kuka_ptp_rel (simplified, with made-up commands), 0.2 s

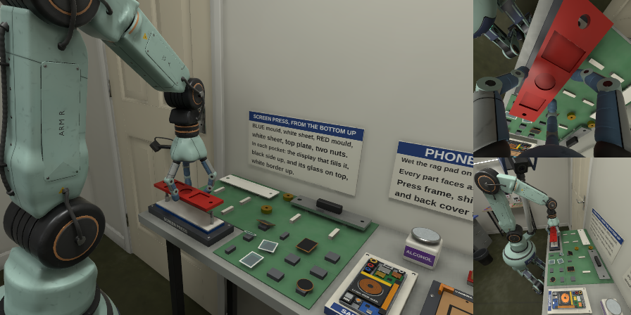R joints -44 -11 129 -11 53 18, 226 203 78, 1 0 -100, 84 54 1, 70, tips 0 -48 147, 35 21 146, -35 20 146. Torso joints 106. Base. Camera 147 -530 422, 25 91 -33, 96 -27 0

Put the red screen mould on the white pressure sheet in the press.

PTP_REL {A1 0.34, A2 0.29, A3 0.18, A4 0.27, A5 -0.50, A6 -0.68}
GRIP(54.8)
